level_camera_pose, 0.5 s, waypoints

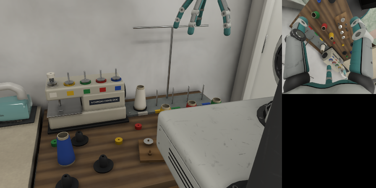R 206 121 756, 0 100 0, -96 0 -28, 158, tips 0 -90 147, 85 -28 147, 53 73 147, -53 73 147, -85 -28 147. Base. Camera 524, 1 44 90, 100 -2 0
R551530439500600500404500472158t500500500i500500500m500500500r500500500l500500500 B500500500

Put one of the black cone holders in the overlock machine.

R547531436500600500404500472157t500505500i495502500m497496500r503496500l505502500
